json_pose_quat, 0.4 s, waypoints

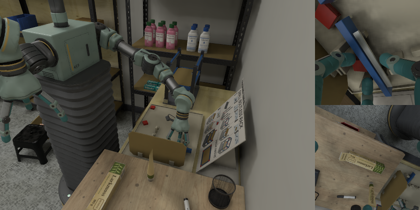R 308 -440 417, 0 0 -100, 0 100 0, 142, tips 0 -82 147, 71 41 147, -71 41 147. L 633 -12 49, 3 -29 -96, -9 95 -29, 40, tips 0 28 147, 24 -14 146, -24 -14 147. Base. Camera 798 -715 781, -31 77 -57, 92 39 3
{"right": {"position": [0.308, -0.440, 0.417], "rotation": [0.002, 0.000, -1.000, -0.001], "gripper": 0.142, "thumb": [0.000, -0.082, 0.147], "index": [0.071, 0.041, 0.147], "middle": [-0.071, 0.041, 0.147]}, "left": {"position": [0.633, -0.012, 0.049], "rotation": [0.008, -0.048, 0.988, -0.148], "gripper": 0.040, "thumb": [0.000, 0.028, 0.147], "index": [0.024, -0.014, 0.146], "middle": [-0.024, -0.014, 0.147]}, "base": [0.000, 0.000, 0.000]}

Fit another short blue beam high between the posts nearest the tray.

{"right": {"position": [0.307, -0.439, 0.418], "rotation": [0.001, 0.000, -1.000, 0.000]}, "left": {"position": [0.633, -0.015, 0.040], "rotation": [0.009, -0.049, 0.988, -0.148], "gripper": 0.039, "thumb": [0.000, 0.026, 0.147], "index": [0.023, -0.013, 0.147], "middle": [-0.022, -0.013, 0.147]}}
